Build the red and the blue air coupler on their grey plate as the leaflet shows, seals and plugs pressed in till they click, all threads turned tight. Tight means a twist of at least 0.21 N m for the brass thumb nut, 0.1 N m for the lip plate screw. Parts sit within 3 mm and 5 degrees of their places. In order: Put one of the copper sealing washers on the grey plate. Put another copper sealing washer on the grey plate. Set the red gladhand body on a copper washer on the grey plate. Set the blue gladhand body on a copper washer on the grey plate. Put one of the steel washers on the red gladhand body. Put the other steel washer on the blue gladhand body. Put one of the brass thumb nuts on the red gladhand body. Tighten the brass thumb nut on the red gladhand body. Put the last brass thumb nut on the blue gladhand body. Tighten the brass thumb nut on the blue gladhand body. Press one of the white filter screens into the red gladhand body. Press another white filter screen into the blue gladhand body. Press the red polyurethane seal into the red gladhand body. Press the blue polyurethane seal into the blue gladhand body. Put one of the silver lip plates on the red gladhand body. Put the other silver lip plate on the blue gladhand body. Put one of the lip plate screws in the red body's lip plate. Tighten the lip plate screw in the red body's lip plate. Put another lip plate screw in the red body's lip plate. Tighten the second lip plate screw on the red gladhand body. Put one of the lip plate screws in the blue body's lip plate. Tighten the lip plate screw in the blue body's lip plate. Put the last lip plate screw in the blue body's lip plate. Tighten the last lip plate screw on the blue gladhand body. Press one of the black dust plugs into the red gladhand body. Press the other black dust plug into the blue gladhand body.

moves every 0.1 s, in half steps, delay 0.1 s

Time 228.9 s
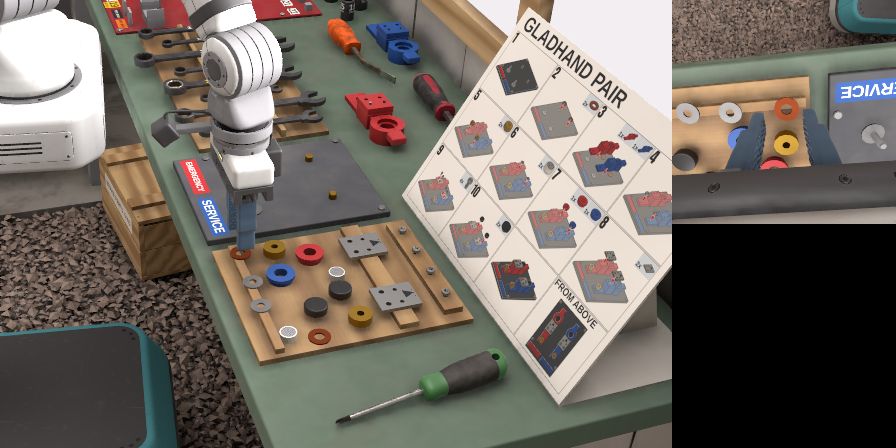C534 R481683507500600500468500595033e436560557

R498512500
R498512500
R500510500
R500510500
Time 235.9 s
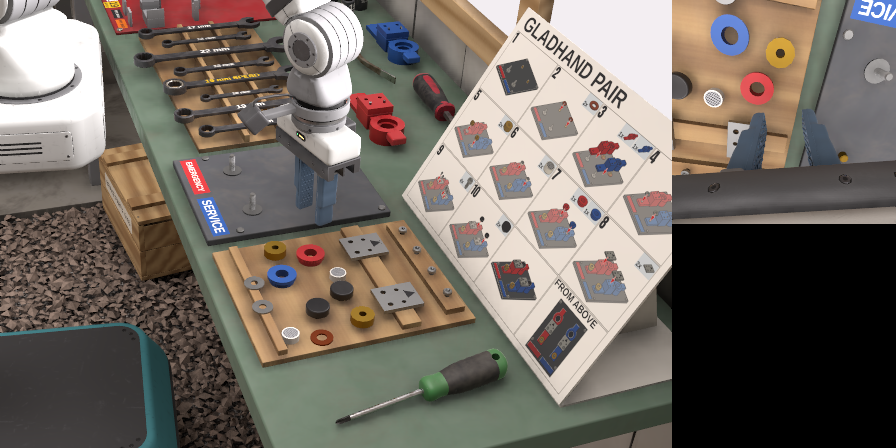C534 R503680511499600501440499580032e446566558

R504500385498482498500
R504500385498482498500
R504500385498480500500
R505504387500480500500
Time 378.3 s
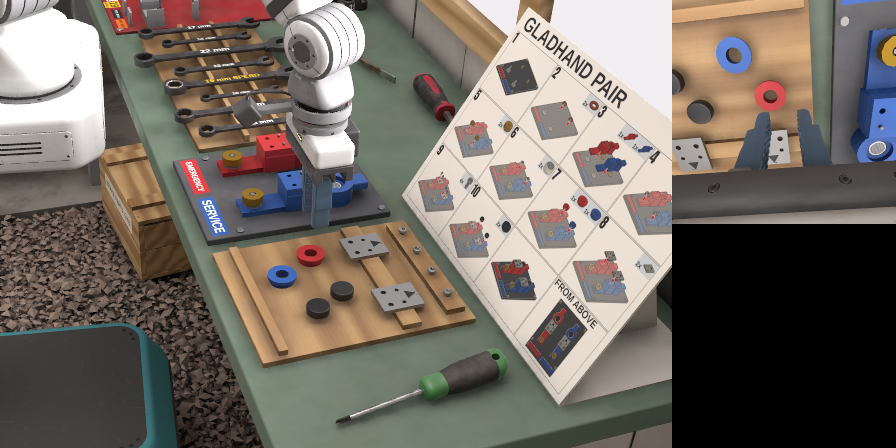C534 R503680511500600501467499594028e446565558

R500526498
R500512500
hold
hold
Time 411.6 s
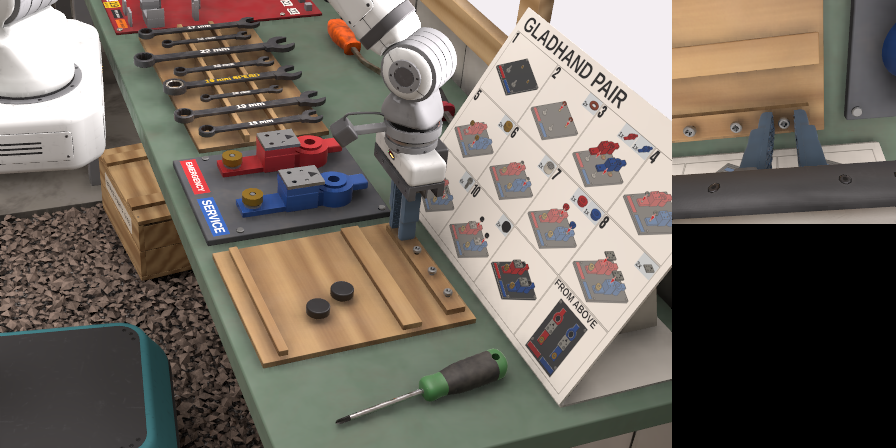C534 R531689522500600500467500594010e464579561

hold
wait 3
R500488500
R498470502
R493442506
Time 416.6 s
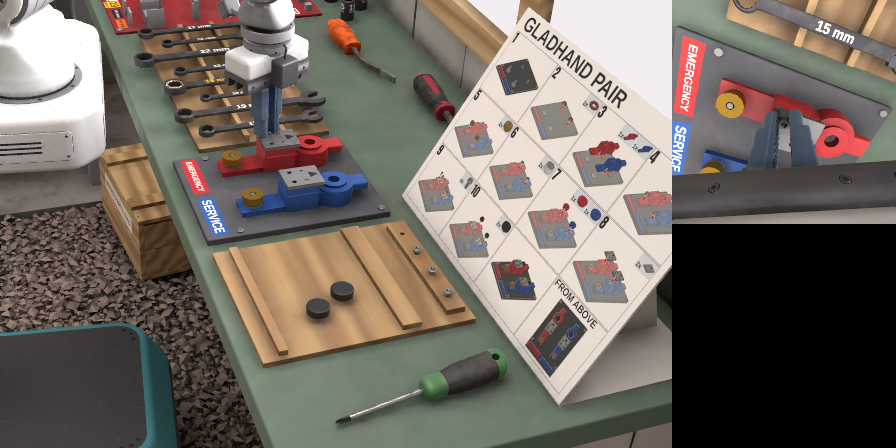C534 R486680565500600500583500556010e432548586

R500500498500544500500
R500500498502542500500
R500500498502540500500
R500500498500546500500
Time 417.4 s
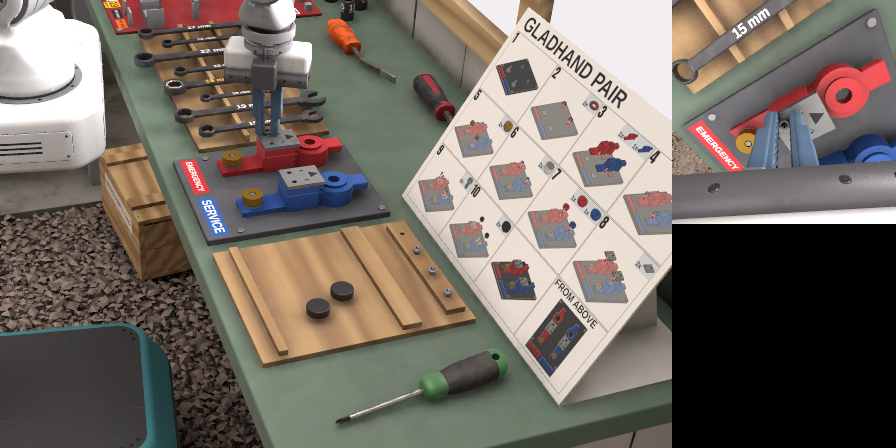C534 R486680565500600501598500478010e432548586

R500500498500622500500
R500500498500618500500
R498500498500590500500
R498500498500560500500
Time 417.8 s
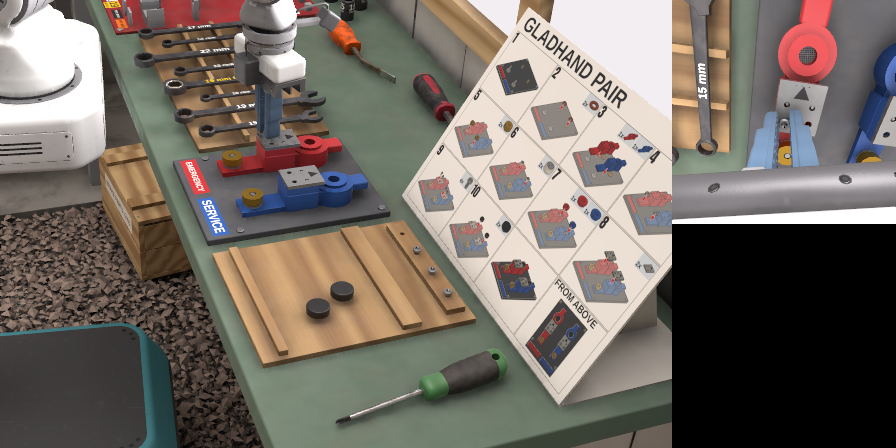C534 R487680565500600500546500411010e432548586

R498500498500544500500
R498500498500540500500
R498500498500540500500
R498500498500530502510
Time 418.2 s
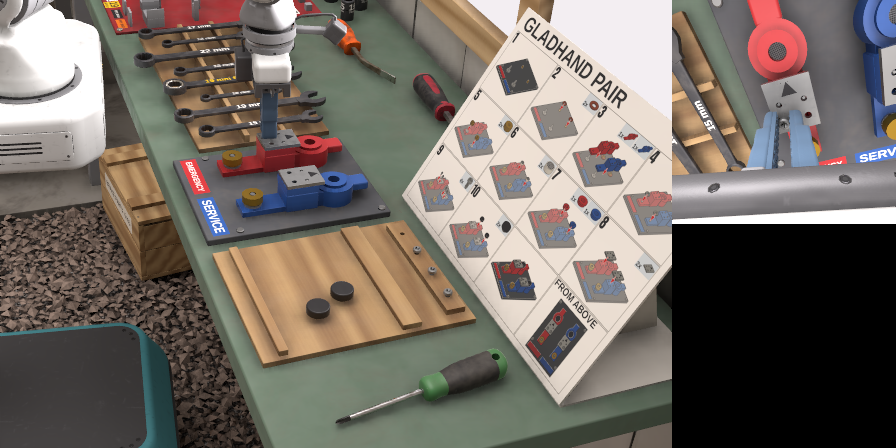C534 R487680565501600500506500400010e432548586

R498500500500476502504
R498500500500416500500
R498498500500384498500
R498498500498380500500
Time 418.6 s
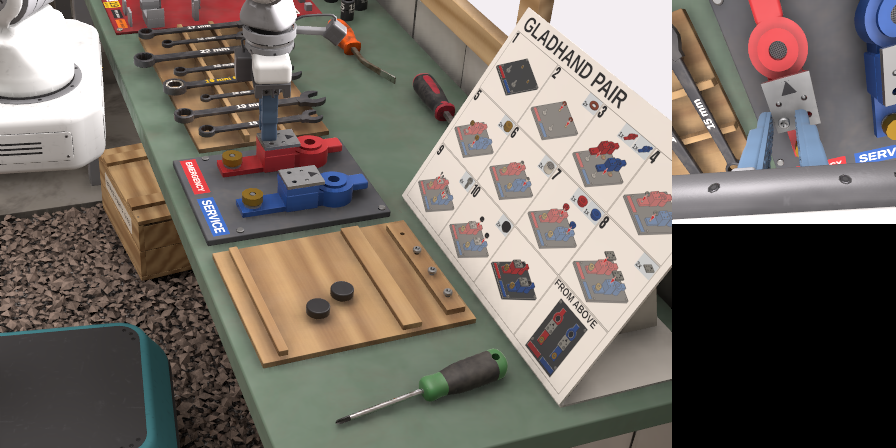C534 R486680565500600501524501403020e432549586

R498498500498380500500
R500500500500378500500
R500500500500378500500
R500500500500380500500
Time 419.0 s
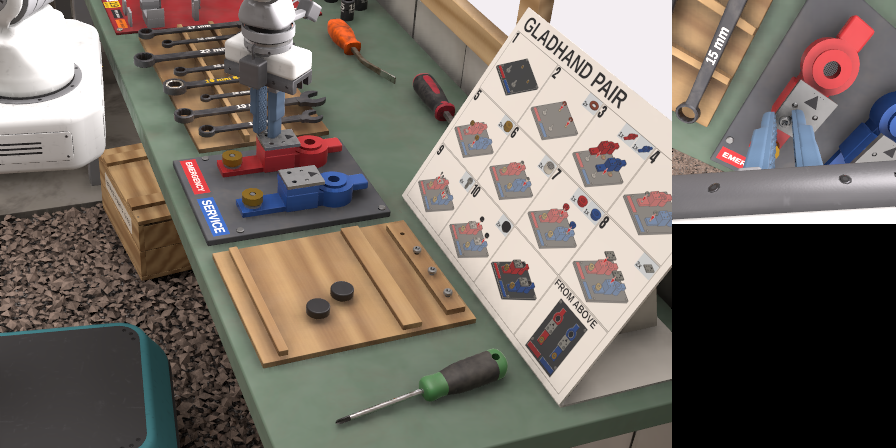C534 R486680565500600500594500467014e432548586

R498498500500380500500
R498498500500380500500
R500500498498378500500
R500500500498378500500
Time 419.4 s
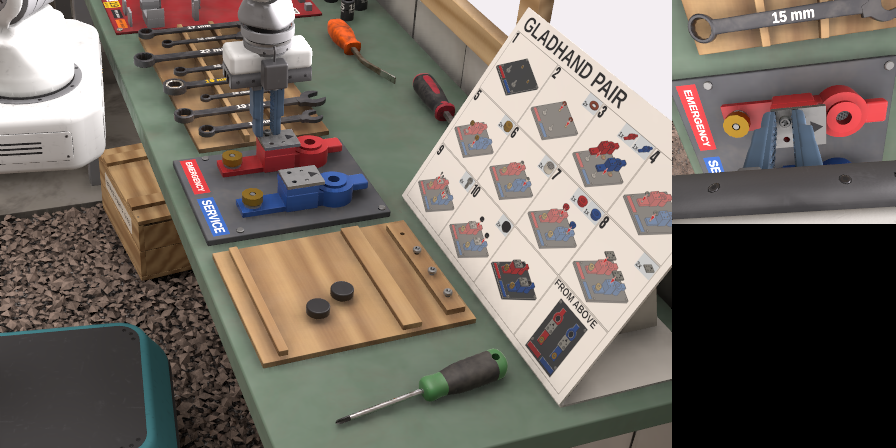C534 R486679565500600501586500551014e432548586

R500500500500380500500
R500498500500380500500
R500500498500380500500
R500500500500378500500
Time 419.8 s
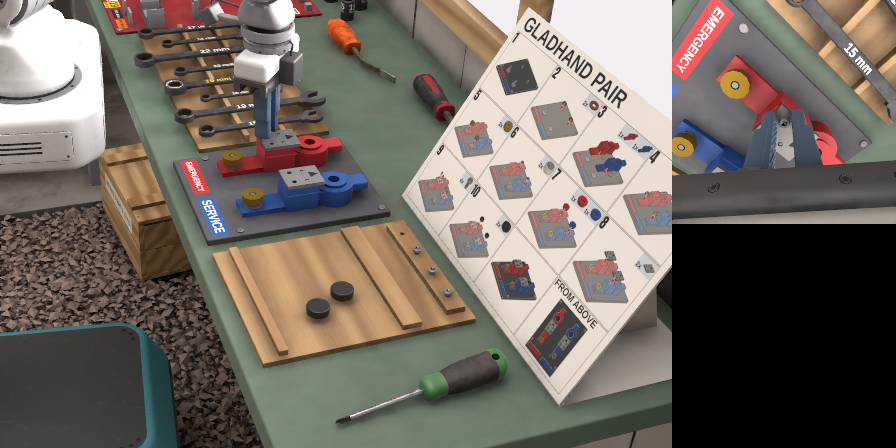C534 R486679565500600500527500596014e432548586

R500500500500378500500
R500498500498380498500
R500498500498380498500
R500500500498378500500
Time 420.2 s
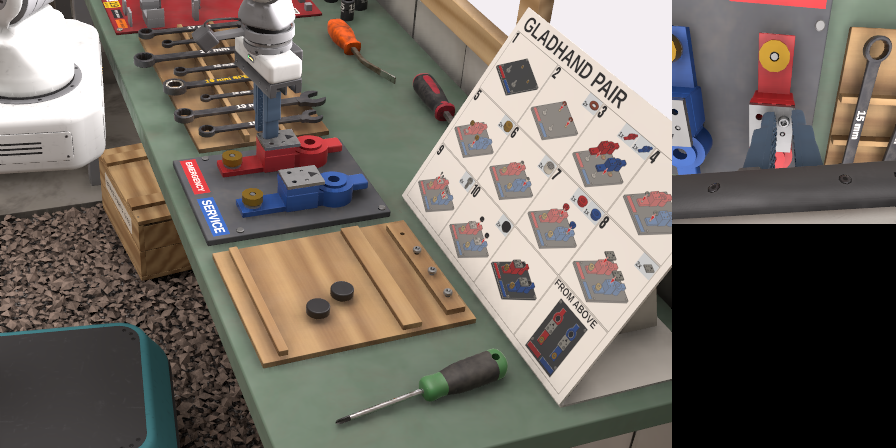C534 R486679565500600500435500576014e431548586

R500500500500378500500
R500500500500380500500
R500500500500380500500
R500500500498380500500
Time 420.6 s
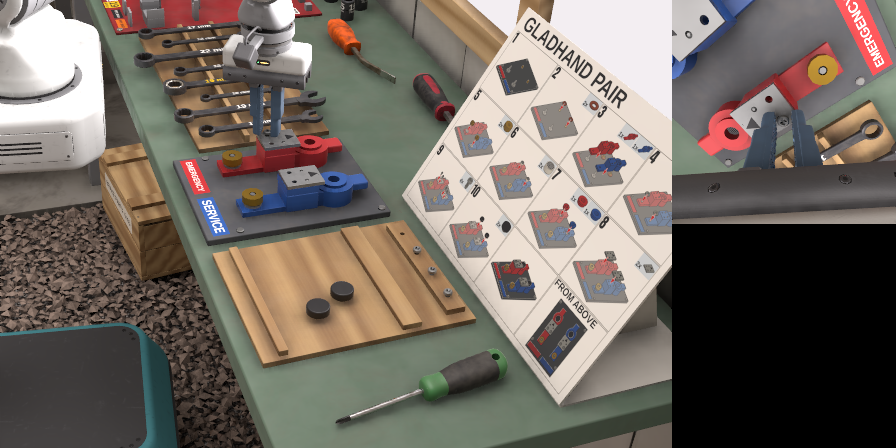C534 R486679565500600501400500498014e432548586

R500500500498380500500
R500498500500394500486
R500500500500476500500
R500500500500564500500
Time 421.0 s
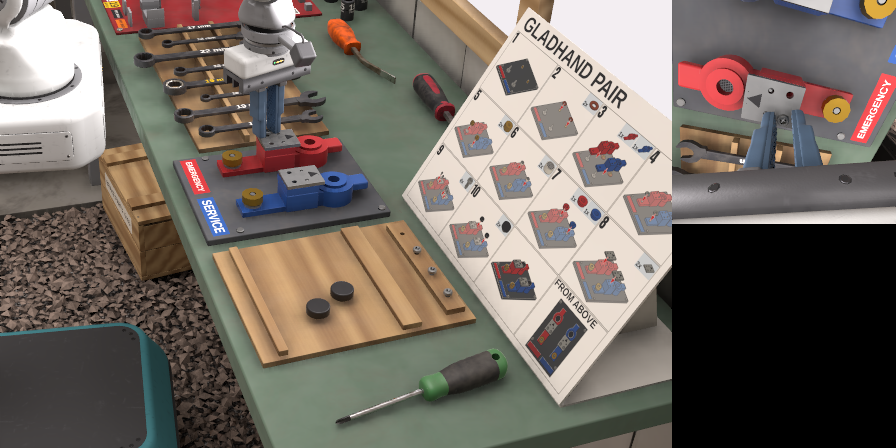C534 R486679565500600500427500432014e432548586

R500500500500612500500
R498500500502620500500
R498500500502620500500
R498500500500620500500
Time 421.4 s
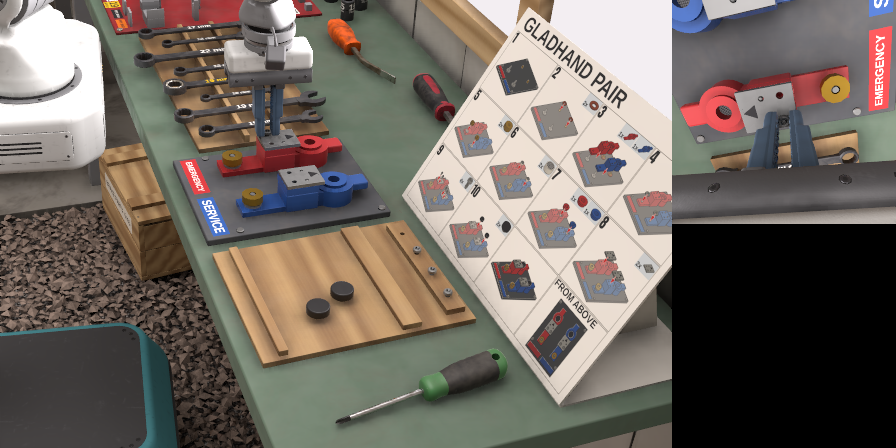C534 R486679565500600501400500499009e432548586

R498500500500622500500
R498500500502622500500
R498500500502622502500
R498500500500616502500
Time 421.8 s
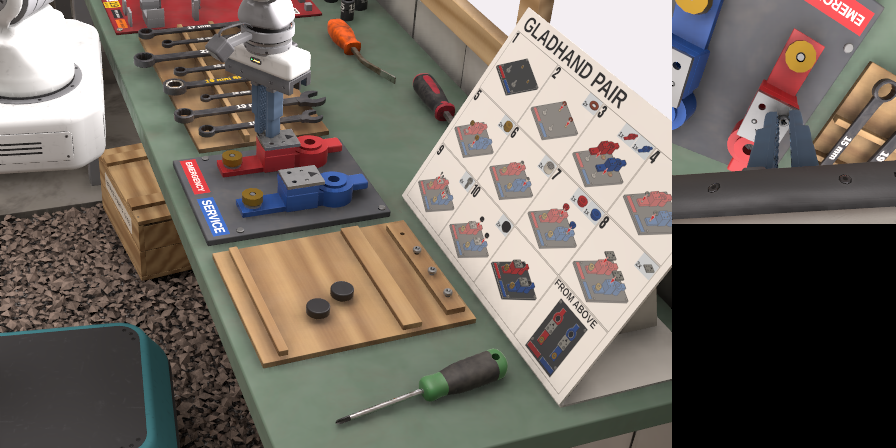C534 R486679565501600500435500576009e431548586

R498500500500588502500
R498500500502558500500
R498500500502544500500
R498500500500540500500
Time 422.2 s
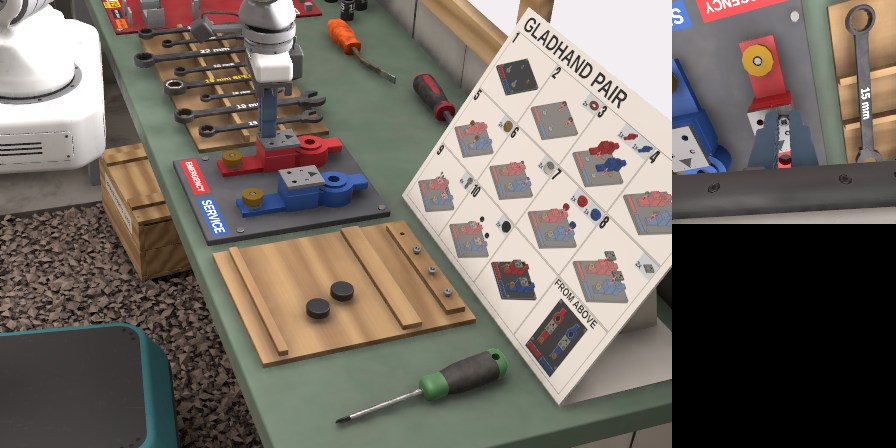C534 R486679565500600500484500599009e432548586

R498500500500540502500
R498500500500544502500
R498500500500572500500
R498500500500602500500
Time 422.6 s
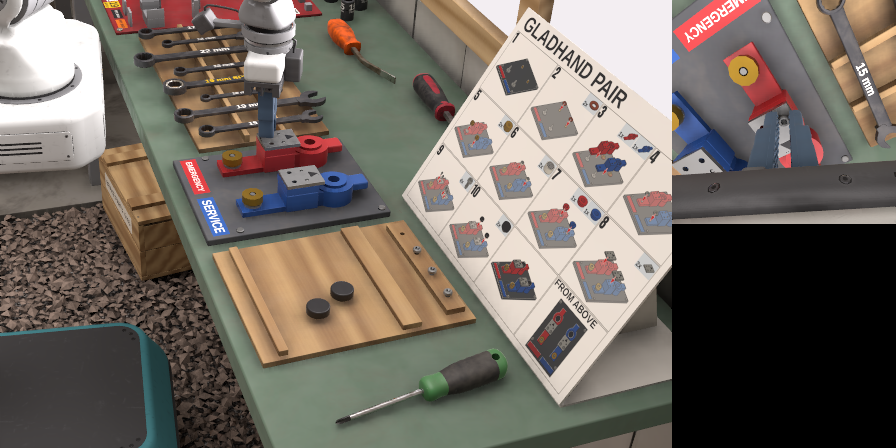C534 R486679565500600500521500598009e432548586

R498500500502616500500
R498500500502620500500
R498500500502620500500
R498500500502620502500
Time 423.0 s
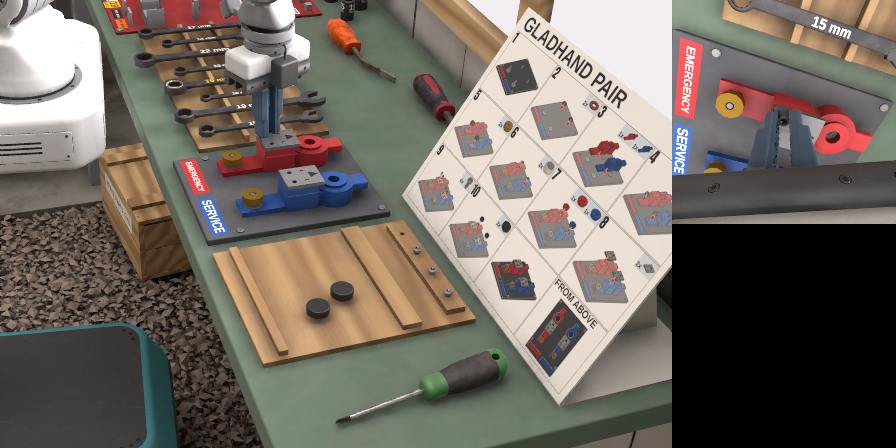C534 R486680565501600500581499559009e431548586

R498500500502622502500
R498500500500616500500
R498500500500588500500
R498500500500560500500
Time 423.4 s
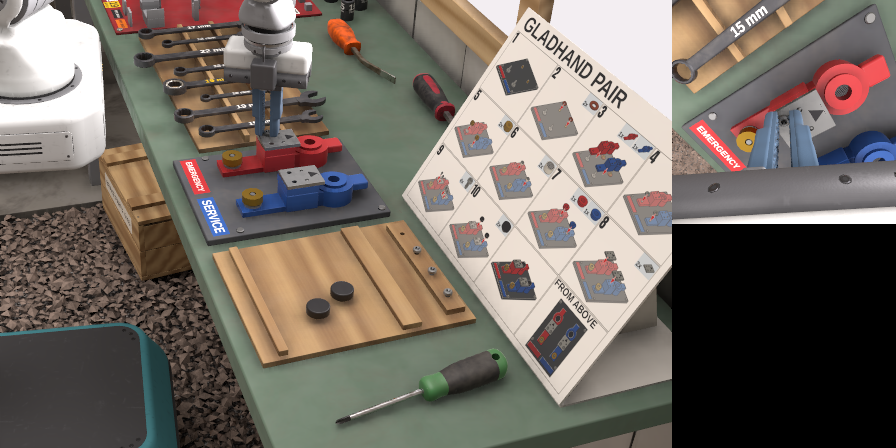C534 R486680565500600500595500470009e432548586

R498500500502544500500
R498500500500540500500
R498500500500540500500
R498500500500544500500
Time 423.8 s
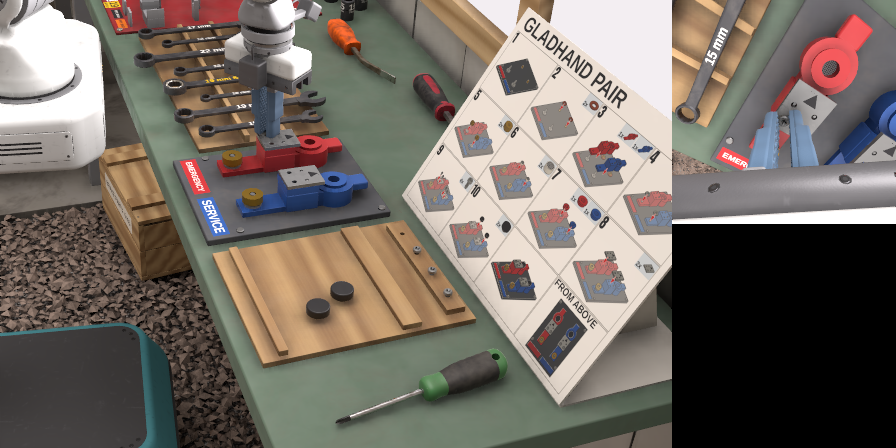C534 R486680565500600500582500443009e432548586

R498500500502572500500
R498500500502602502500
R498500500500618502500
R498500500500612500500
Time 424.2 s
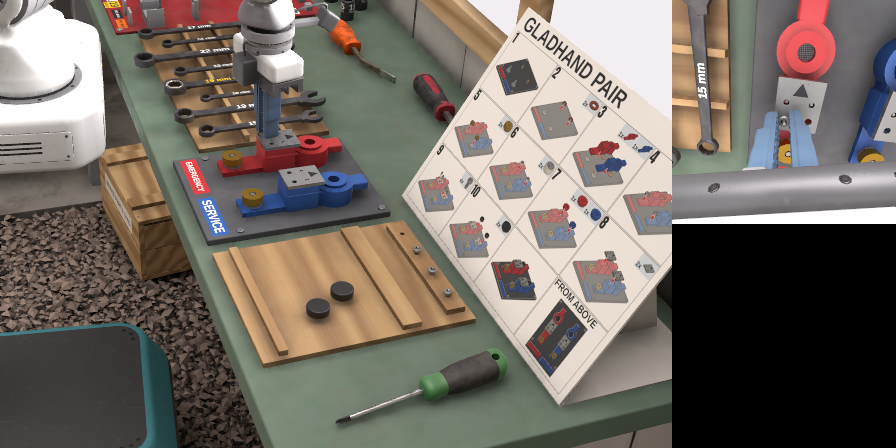C534 R486680565500600501534501406009e432548586

R498500500500572500500
hold
hold
R498500500500500500500
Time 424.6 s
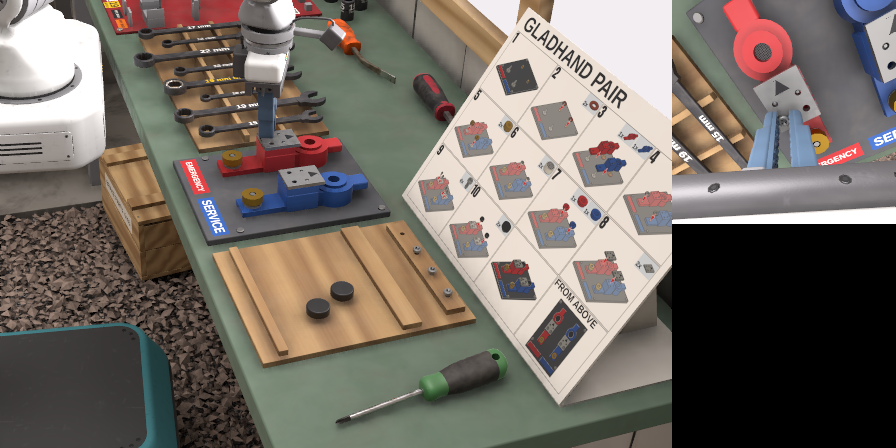C534 R486680565500600500491500400009e432548586

hold
R498500500500492500510
R498500500500450500505
R498500500500406500500
R500500500500382502500
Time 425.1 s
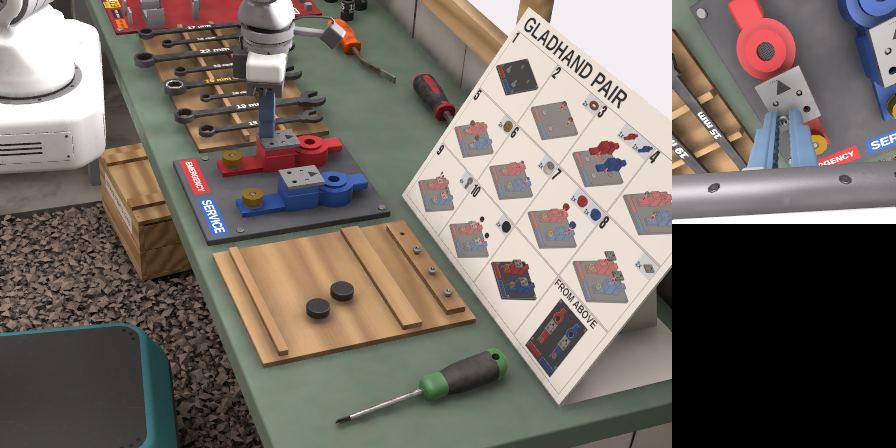C534 R486680565501600500514500401014e431548586

R502500500500378500500
R502500500500380500500
R498500500498380500500
R500500500498378500500
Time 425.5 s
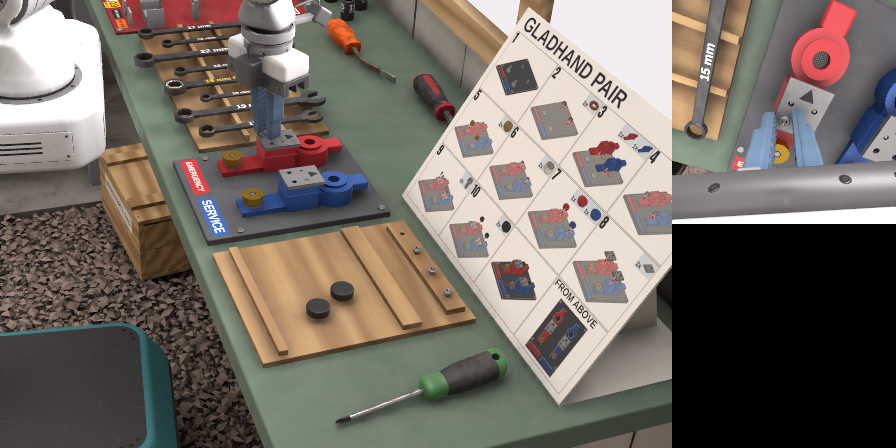C534 R486680565500600501585500447014e432548586

R500500500500378500500
R500498498500380500500
R500500498500380500500
R500500500500380500500
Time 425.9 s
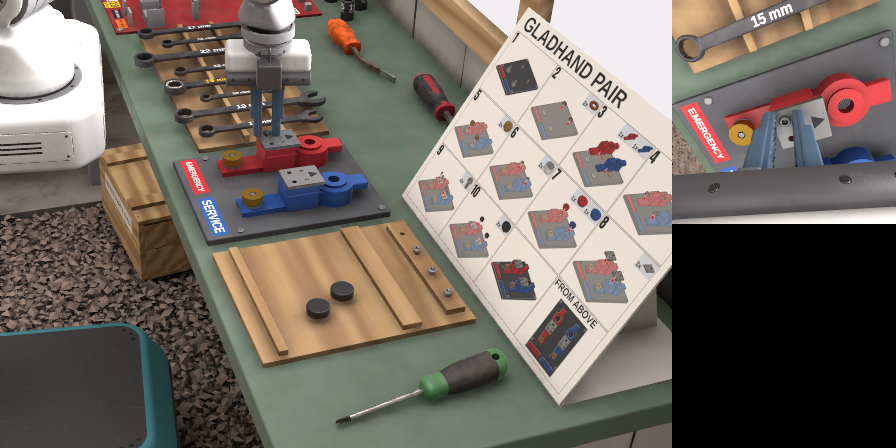C534 R486680565500600500595500531014e432548586

R500500500500380500500
R500498500500378500500
R500498500498378500500
R500500500498380498500
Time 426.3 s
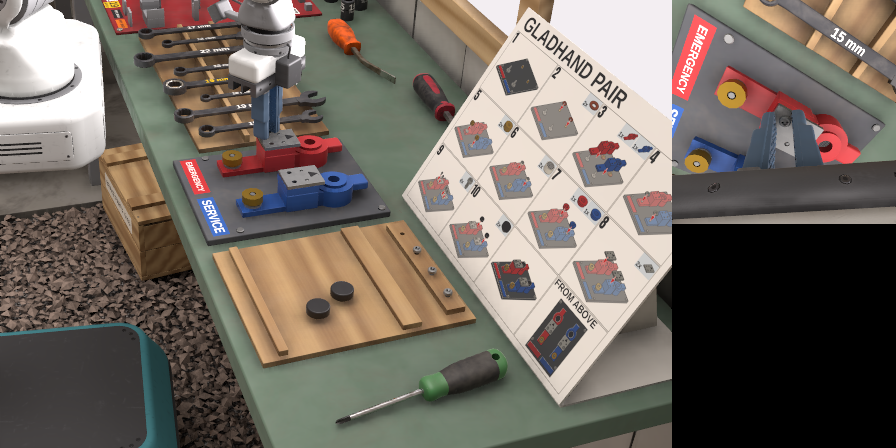C534 R486680565500600501537499593014e432548586

R500500500500380500500
R500500500500380500500
R500500500500378500500
R500500500498378500500
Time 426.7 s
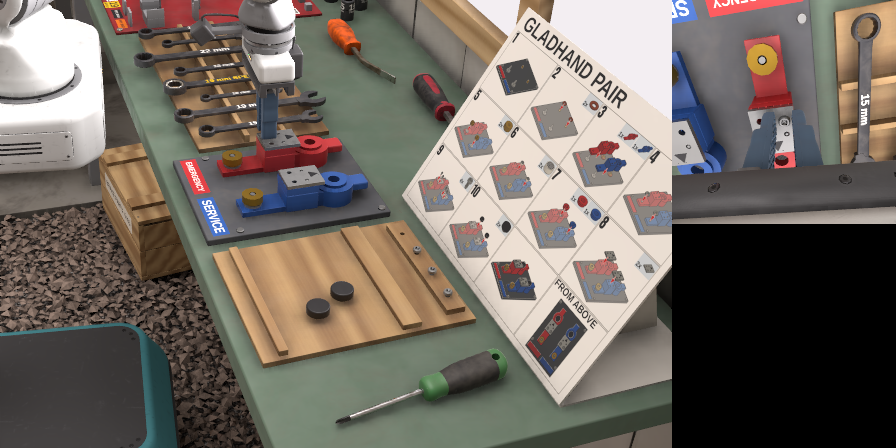C534 R486680565500600501453500588014e432548586

R500500500498380500500
R500500500500380500500
R500500500500380500500
R500500500500378500500
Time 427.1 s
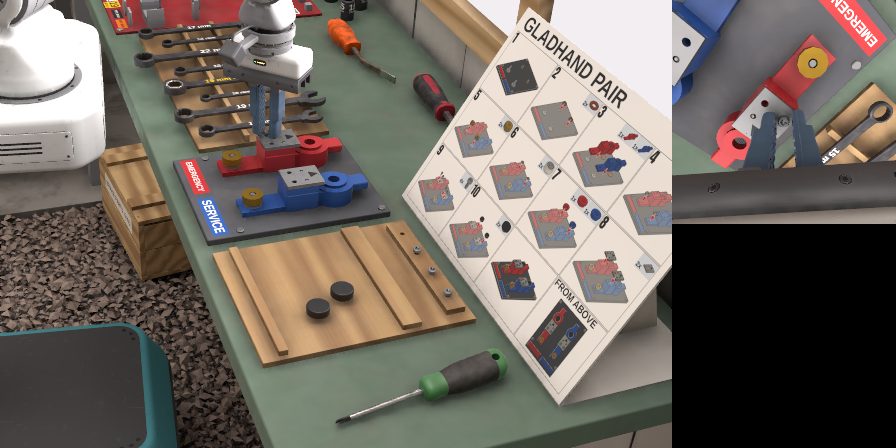C534 R486680565500600500402500520014e432548586

R500500500500378500500
R500498500500380498500
R500498500500396498486
R498500500500476500500
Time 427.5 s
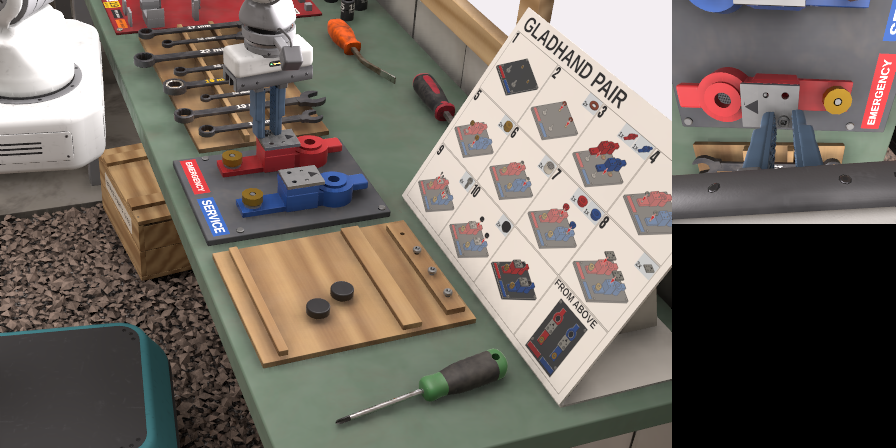C534 R486680565500600501421501438014e432548586

R500500500500564500500
R500500500500612500500
R498502500500622500500
R498502500502622502500
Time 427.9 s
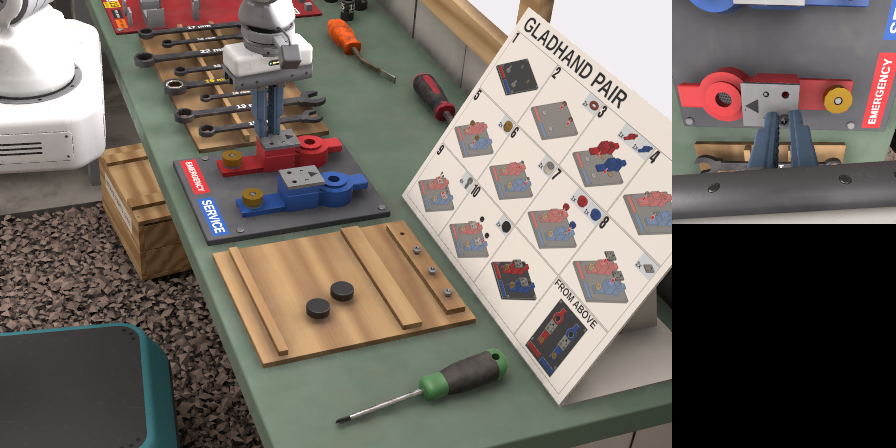C534 R486680565500600500403500477009e432548586

R498502498502620500500
R498502498500620500500
R498502498500620502500
R498502498502622502500
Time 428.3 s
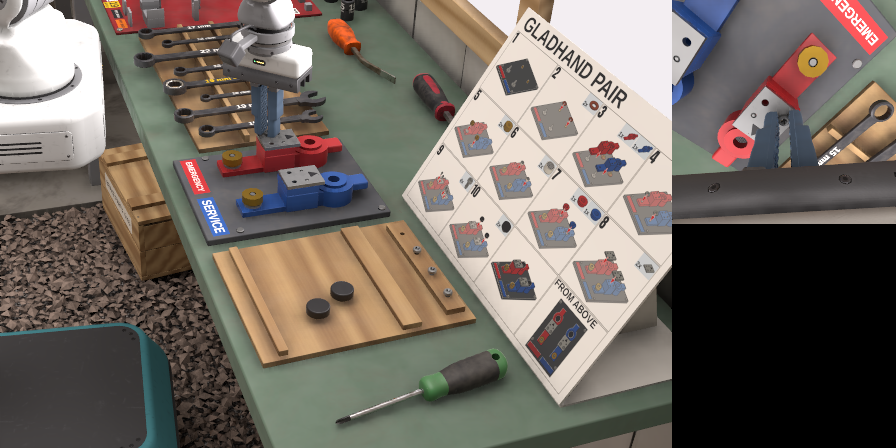C534 R486680565501600500420501560009e432548586

R498502500502622500500
R498502500500620500500
R498502500500620502500
R498502500502622502500
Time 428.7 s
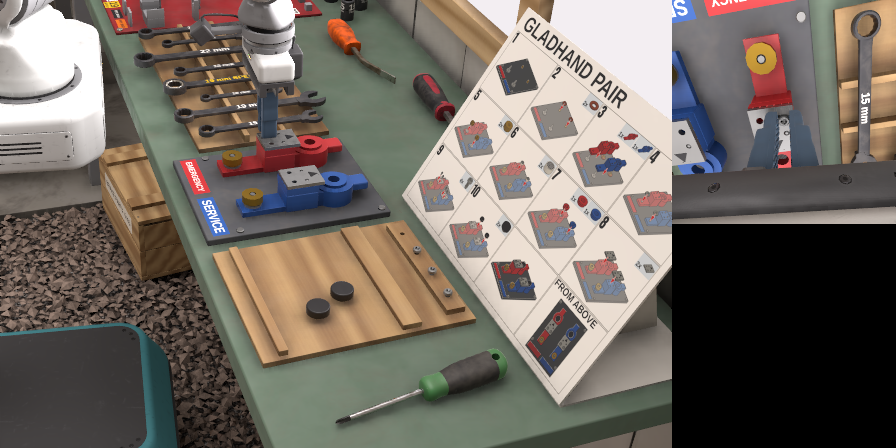C534 R486680565501600500495500600009e432548586

R498502500502622500500
R498502500502620500500
R498502500502620502500
R498502500502622502500
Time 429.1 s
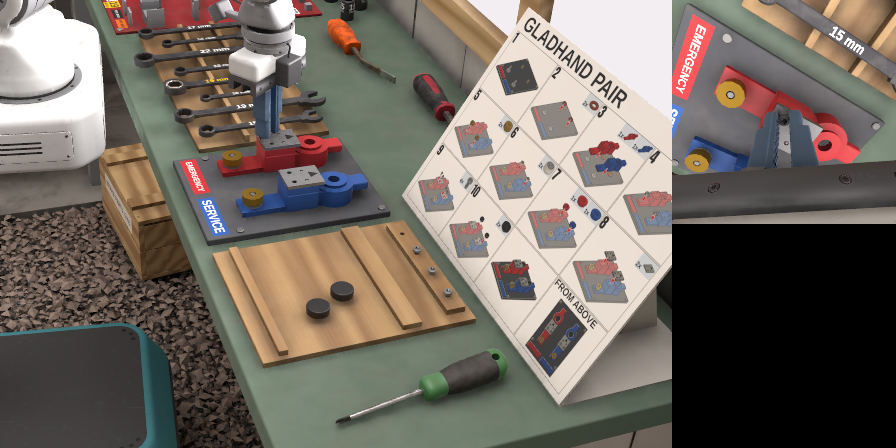C534 R486680565500600500573500568009e432548586

R498502500502622500500
R498502500500620500500
R498502500500620500500
R498502500502622500500
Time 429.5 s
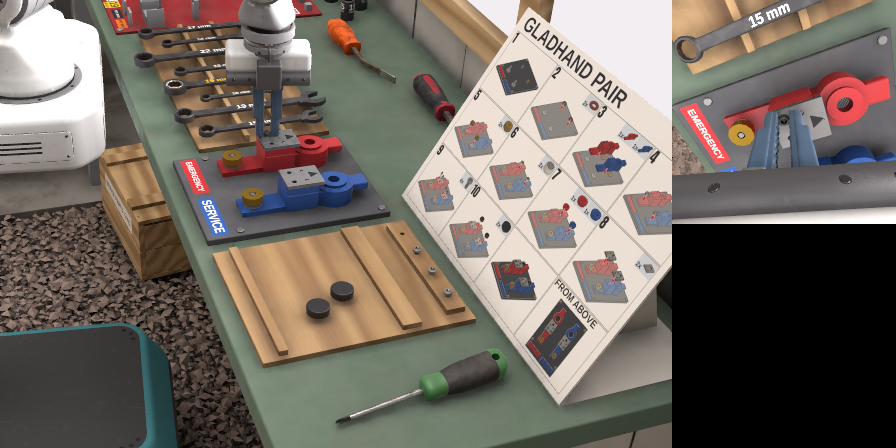C534 R486680565500600500599500487009e432548586

R498500500502622500500
R498500500502620500500
R498500500500620500500
R500502500500622500500
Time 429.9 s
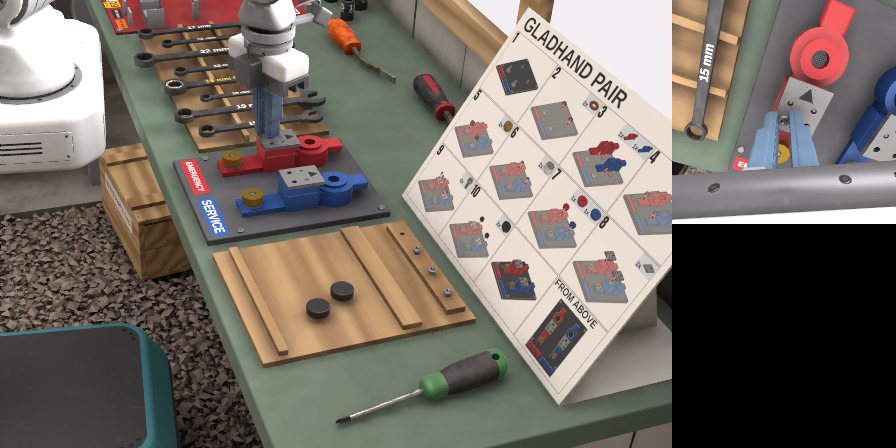C534 R486680565501600500554500416009e432548586

R500502500500606502510
R500500500500524500505
R500500500500436500500
R500500500500388500500
